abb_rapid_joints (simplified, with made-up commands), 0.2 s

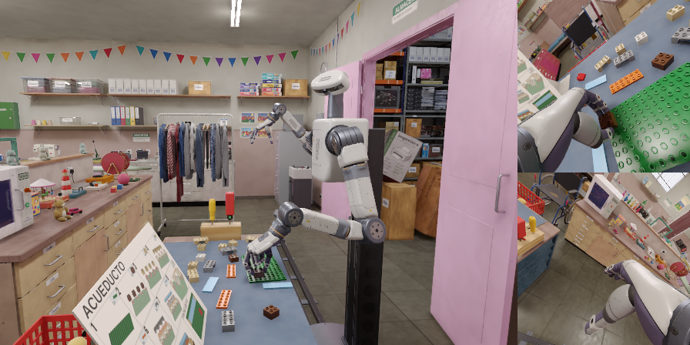R joints -44 73 89 122 92 -98 15, 339 -477 451, 0 0 -100, 100 0 0, 96, tips 15 -12 123, 21 106 124, 4 106 125, -13 107 122, -28 104 102. L joints -13 14 22 118 23 -72 -5, 420 383 50, 1 -1 -100, -99 -13 -1, 26, tips 15 -26 124, 24 -67 125, 6 -67 125, -10 -42 56, -22 -42 51. Torso joints 800. Base. Camera 491 1399 522, -7 -99 -13, -100 7 0
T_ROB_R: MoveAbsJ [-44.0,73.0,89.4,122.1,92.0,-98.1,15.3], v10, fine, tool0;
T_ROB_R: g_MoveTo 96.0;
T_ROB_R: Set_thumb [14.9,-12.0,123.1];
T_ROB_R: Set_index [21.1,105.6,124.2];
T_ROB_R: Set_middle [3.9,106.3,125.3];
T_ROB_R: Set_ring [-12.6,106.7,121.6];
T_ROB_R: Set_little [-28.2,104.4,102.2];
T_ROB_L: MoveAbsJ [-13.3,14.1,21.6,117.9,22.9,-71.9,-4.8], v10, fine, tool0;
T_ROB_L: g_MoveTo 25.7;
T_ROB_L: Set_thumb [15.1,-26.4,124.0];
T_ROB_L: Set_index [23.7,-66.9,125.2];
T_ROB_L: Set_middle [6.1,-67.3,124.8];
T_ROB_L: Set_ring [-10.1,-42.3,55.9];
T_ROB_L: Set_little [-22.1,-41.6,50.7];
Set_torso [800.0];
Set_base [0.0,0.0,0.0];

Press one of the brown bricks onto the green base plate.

T_ROB_L: MoveAbsJ [-13.4,14.2,21.6,117.8,23.0,-71.8,-4.9], v10, fine, tool0;
T_ROB_L: g_MoveTo 11.1;
T_ROB_L: Set_thumb [17.9,-53.8,114.0];
T_ROB_L: Set_index [21.7,-50.9,120.2];
T_ROB_L: Set_middle [5.5,-54.3,119.8];
T_ROB_L: Set_ring [-10.5,-41.8,56.5];
T_ROB_L: Set_little [-21.8,-41.6,50.6];
